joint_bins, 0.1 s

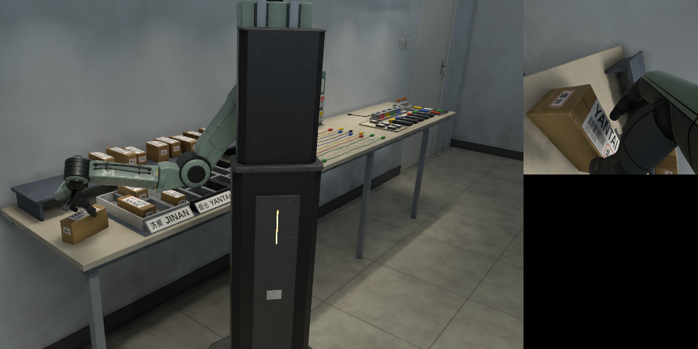R joints -102 31 70 -49 -93 28, 119 610 5, 48 -32 -82, 56 83 0, 42, tips 19 13 148, 19 98 150, 8 52 90, -13 49 79. Torso joints 673. Base. Camera -1389 237 666, 93 -14 -34, -14 -99 3

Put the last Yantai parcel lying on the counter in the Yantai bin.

128 128 127 128 129 129 94 128 128 128 128 128 128 128 128 128 128 128 128 128 128 128 128
